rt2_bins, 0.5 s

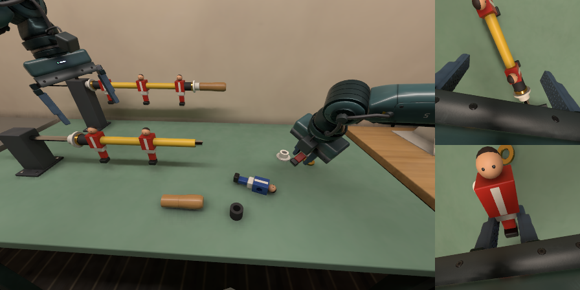R 513 -210 87, 45 -4 -89, -72 -61 -33, 27. L 500 350 219, 5 -21 -98, -80 58 -17, 110. Base. Head 4 33. Camera 118 6 373, 83 5 -55, 7 -100 0

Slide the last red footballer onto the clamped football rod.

0 130 207 139 83 90 173 222 128 128 128 128 128 128 0 128 128 128 128 128
